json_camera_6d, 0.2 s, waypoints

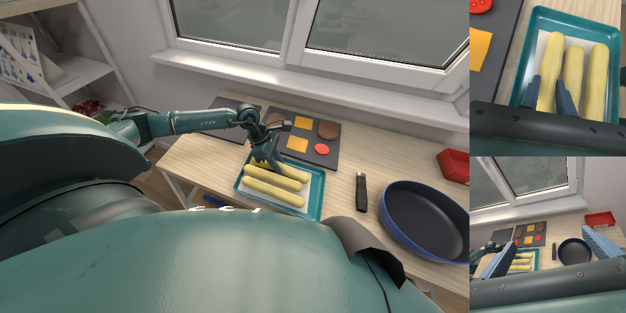R 402 -10 -16, 21 -40 89, 96 24 -12, 110. L 150 30 573, 55 69 47, -41 72 -57, 25. Base. Head 31 52. Camera 1368, 0 -61 -79
{"right": {"position": [0.402, -0.010, -0.016], "rotation": [0.167, -0.884, -0.436, 0.963, 0.242, -0.122], "gripper": 0.110}, "left": {"position": [0.150, 0.030, 0.573], "rotation": [0.729, -0.121, -0.673, -0.405, 0.717, -0.568], "gripper": 0.025}, "base": [0.000, 0.000, 0.000], "head": [0.549, 0.909]}

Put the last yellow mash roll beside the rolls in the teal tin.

{"right": {"position": [0.402, -0.009, -0.015], "rotation": [0.167, -0.884, -0.436, 0.963, 0.242, -0.122], "gripper": 0.110}, "left": {"position": [0.150, 0.035, 0.581], "rotation": [0.729, -0.121, -0.674, -0.404, 0.718, -0.567], "gripper": 0.024}, "base": [0.000, 0.000, 0.000], "head": [0.549, 0.909]}
